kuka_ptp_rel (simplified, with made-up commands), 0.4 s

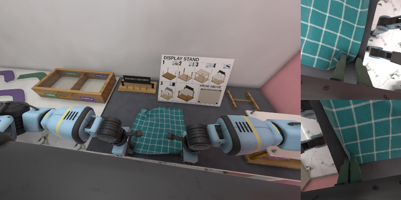R joints 90 36 -108 126 61 -77 6, 305 -128 823, 0 0 -100, 100 0 0, 2. L joints 79 47 -99 130 57 -66 -2, 289 126 823, -1 -25 -97, -100 -1 2, 22. Torso joints 473. Base. Head 8 50. Camera 145 11 1388, 64 9 -77, 14 -99 0

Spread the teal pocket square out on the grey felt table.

R: PTP_REL {A1 -0.08, A2 0.05, A3 -0.04, A4 -0.10, A5 -0.01, A6 0.12, A7 -0.12}
R: GRIP(0.0)
L: PTP_REL {A1 4.65, A2 -5.99, A3 0.18, A4 1.30, A5 3.18, A6 -8.71, A7 6.30}
